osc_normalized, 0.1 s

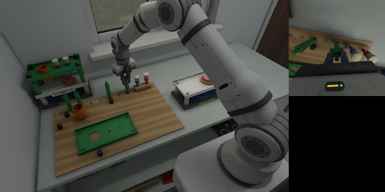R 654 213 91, 0 0 -100, 27 -96 0, 21. Base. Camera -70 375 674, 68 -25 -69, -38 -92 -5

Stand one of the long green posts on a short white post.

[0.000, 0.000, 0.050, 0.000, 0.000, 0.000, 0.81, 0.000, 0.000, 0.000]
